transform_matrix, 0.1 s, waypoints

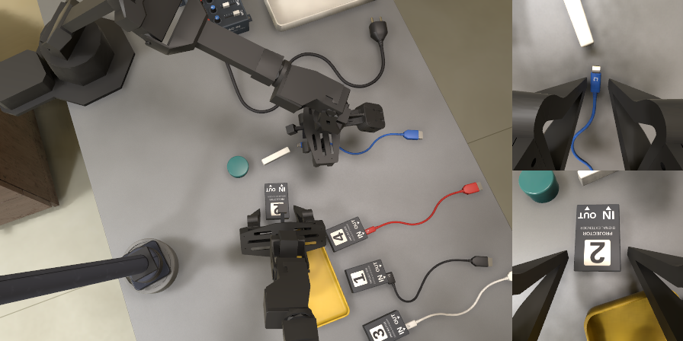R 259 -26 15, 23 53 -81, 92 -39 0, 66. L 387 72 12, -10 4 -99, 40 92 0, 24. Camera 153 -141 920, 12 22 -97, 88 -48 0
right matrix: 0.320 0.920 0.226 0.259 0.749 -0.392 0.535 -0.026 0.581 -0.002 -0.814 0.015; gripper: 0.066
left matrix: -0.913 0.397 -0.098 0.387 0.395 0.918 0.040 0.072 0.106 -0.002 -0.994 0.012; gripper: 0.024

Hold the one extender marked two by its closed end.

right matrix: 0.321 0.920 0.226 0.259 0.747 -0.392 0.536 -0.025 0.582 -0.004 -0.813 0.016; gripper: 0.052
left matrix: -0.918 0.382 -0.103 0.390 0.380 0.924 0.042 0.075 0.112 0.000 -0.994 0.012; gripper: 0.009
